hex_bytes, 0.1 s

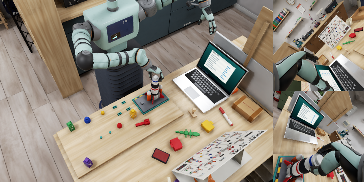R 92 1035 868, 1 100 -3, 98 -2 -21, 32, tips 13 17 104, 18 63 105, 3 61 106. L 367 814 1045, 0 100 0, -56 0 83, 81, tips 13 10 103, 18 -89 104, 3 -90 105. Base. Camera 1254, -2 80 60, 100 2 0

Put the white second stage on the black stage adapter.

8008008008008008008418007E1803800827802800826802800800800800800800000800800800800800800800800800800800800
